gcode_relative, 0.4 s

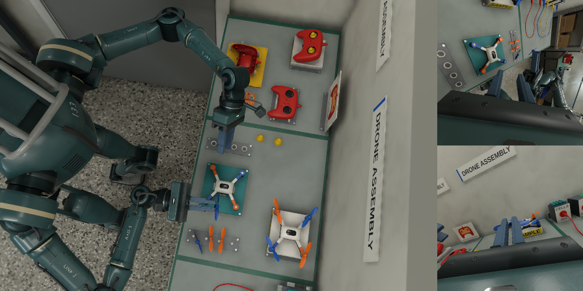R 517 -99 176, 99 3 13, 5 -99 -14, 9. L 523 71 210, -2 -71 -70, -38 -64 66, 30. Base. Camera 576 -263 1253, -6 31 -95, 98 18 -1

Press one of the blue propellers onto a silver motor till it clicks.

T1 G91 G1 X-20.3 Y26.2 Z37.6 A3.3 B-15.9 C-0.4 S0.0
T2 G91 G1 X4.0 Y-10.6 Z33.1 A-8.9 B10.6 C-8.1 S29.9
